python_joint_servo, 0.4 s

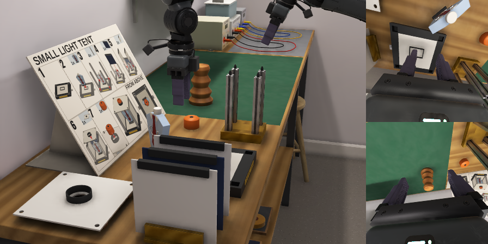R joints -18 14 -14 136 28 -94 -7, 366 -233 268, 38 1 -93, 0 100 1, 94. L joints 77 37 -103 78 -68 -6 -48, 526 263 194, 0 0 -100, 1 -100 0, 46. Torso joints 725. Base. Camera 151 1441 606, 28 -89 -36, -95 -30 -1
right.servo_j([-0.314, 0.249, -0.249, 2.376, 0.481, -1.646, -0.128])
right.gripper.move(0.094)
left.servo_j([1.347, 0.642, -1.793, 1.359, -1.190, -0.102, -0.841])
left.gripper.move(0.046)
torso.move(0.725)
base.move(0.000, 0.000, 0.000)

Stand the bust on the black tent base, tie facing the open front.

right.servo_j([-0.316, 0.246, -0.247, 2.375, 0.482, -1.645, -0.131])
left.servo_j([1.389, 0.399, -1.953, 1.002, -1.099, 0.095, -1.468])
